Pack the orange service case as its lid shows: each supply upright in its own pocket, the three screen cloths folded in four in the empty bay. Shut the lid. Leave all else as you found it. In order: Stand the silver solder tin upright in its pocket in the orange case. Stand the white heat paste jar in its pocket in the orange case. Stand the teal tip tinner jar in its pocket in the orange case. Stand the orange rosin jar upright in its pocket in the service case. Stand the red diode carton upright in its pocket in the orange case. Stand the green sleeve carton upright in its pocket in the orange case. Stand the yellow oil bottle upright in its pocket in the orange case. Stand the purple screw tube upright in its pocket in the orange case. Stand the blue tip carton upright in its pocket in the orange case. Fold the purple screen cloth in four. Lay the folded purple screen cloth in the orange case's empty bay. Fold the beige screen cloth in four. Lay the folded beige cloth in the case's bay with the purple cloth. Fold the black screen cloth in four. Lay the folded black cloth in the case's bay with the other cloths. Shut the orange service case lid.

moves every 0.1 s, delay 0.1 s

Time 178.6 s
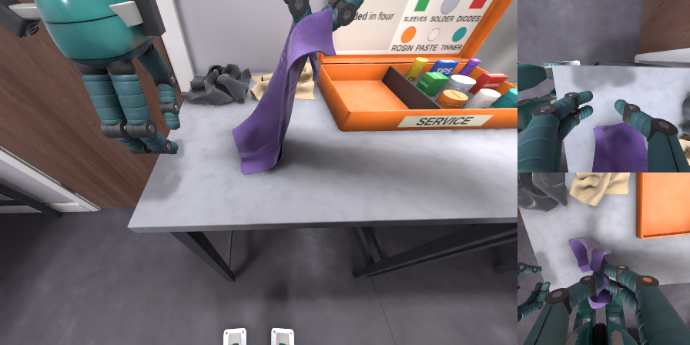C552 R518509308500600500600500497000t500492644i512506645m488507645e588432285 L473538297500600500500500600030t500524645i512477647m488477647e411439283 E500552

R506467503499505499500
R506467503500504500500
R507467504500505500500
R510474505500508500500
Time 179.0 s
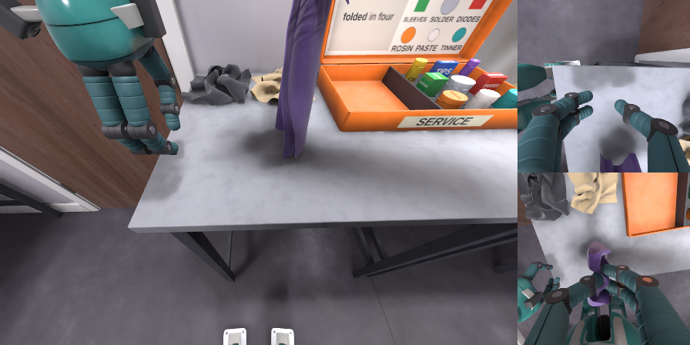C552 R521495310500600500599500490000t500492644i512506645m488507645e590427281 L473538297500600500500500600030t500524645i512477647m488477647e411440283 E500552

R512481505500510500500
R514489506500513500500
R514494506500515500500
R515497506500516500500
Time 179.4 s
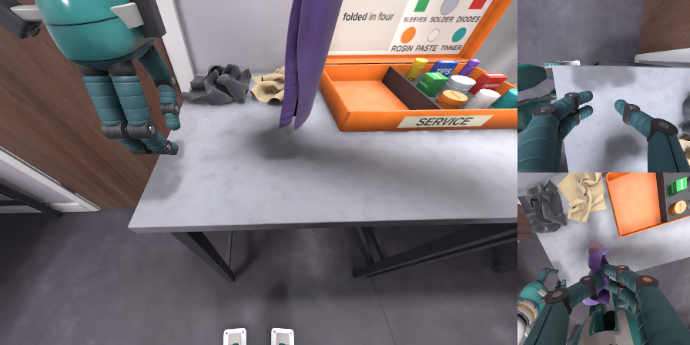C552 R526487312500600500596500473000t500492644i512505645m488507645e594424279 L473538297500600500500500600030t500524645i512477647m488477647e411440283 E500552

R514499505500515500500
R509500503500509500500
hold
hold
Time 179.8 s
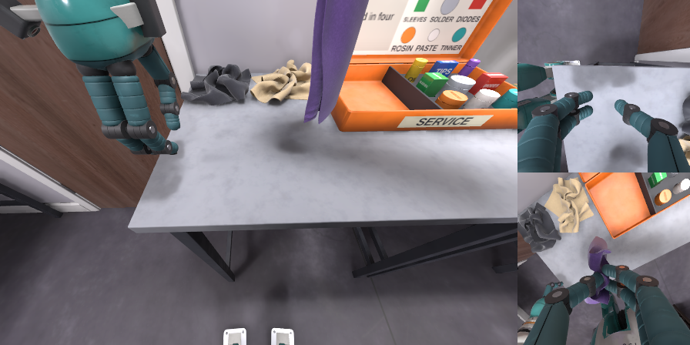C552 R531487314500600500590500457000t500493644i512505645m488506645e596424277 L473538297500600500500500600030t500524645i512477647m488477647e411440283 E500552

hold
R507500503500507500500
R514500506500514500500e507497495
R518500507500516500500e508497494
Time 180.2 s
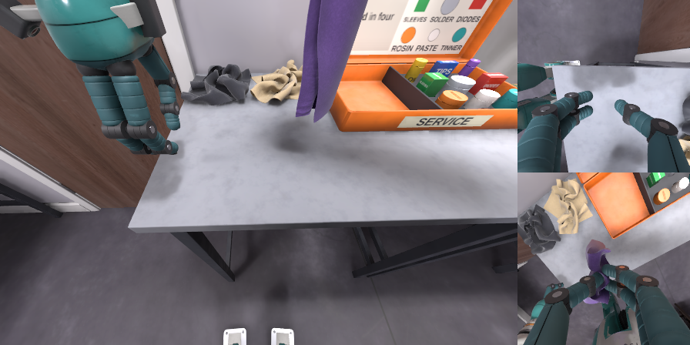C552 R533487315500600500587500451000t500493644i512505645m488506645e598424276 L473538297500600500500500600030t500524645i512477647m488477647e411440283 E500552

R517500507500516500500e509498494
R516499506500516500500
R516501506500516500500
R517500506500516500500
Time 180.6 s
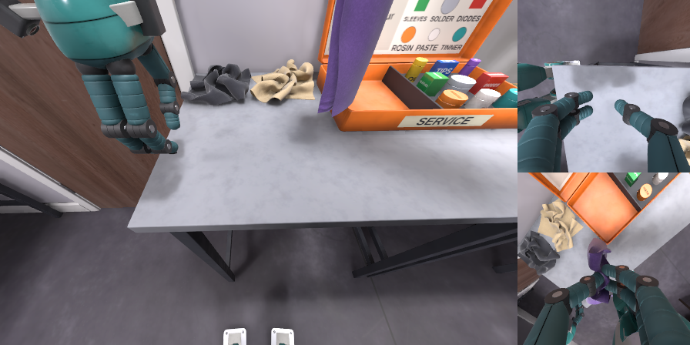C552 R540487317500600500573500431000t500493644i512505645m488506645e601423274 L473538297500600500500500600030t500524645i512477647m488477647e411440283 E500552

R517500507500516500500
R517500507500516500500
R517500506500516500500
R516500506500516500500
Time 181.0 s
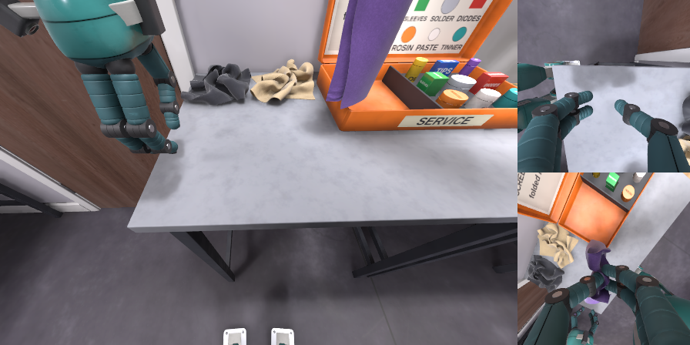C552 R548486320500600500554500416000t500493644i512505645m488506645e605423272 L473538297500600500500500600030t500524645i512477647m488477647e411439283 E500552

R516500506500516500500
R517500507500516500500
R517500507500516500500
R516500506500516500500
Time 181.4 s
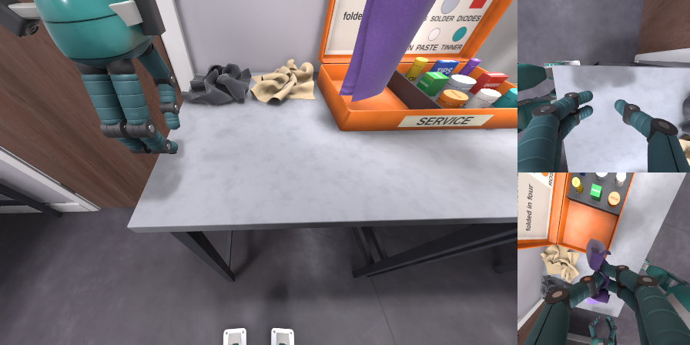C552 R555486323500600500532500405000t500493644i512505645m488506645e608424270 L473538297500600500500500600030t500524645i512477647m488477647e411440283 E500552

R514501505500516500500
R512502505500516500500e502497496
R511503505500515500500
R510505504500509500500
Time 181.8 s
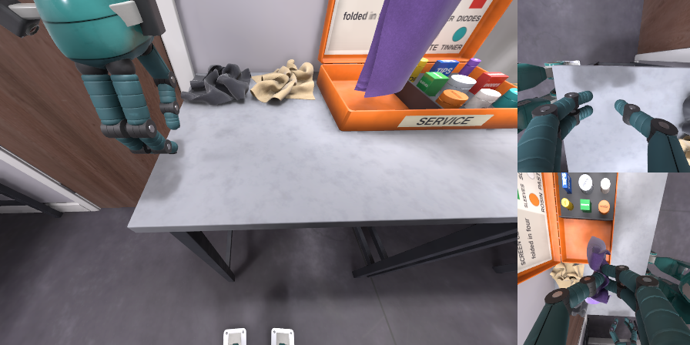C552 R561487325500600500508500400000t500493644i512505645m488506645e609423268 L473538297500600500500500600030t500524645i512477647m488477647e411439283 E500552

R508510503500503500500
R505512502
R502512501
R500510500
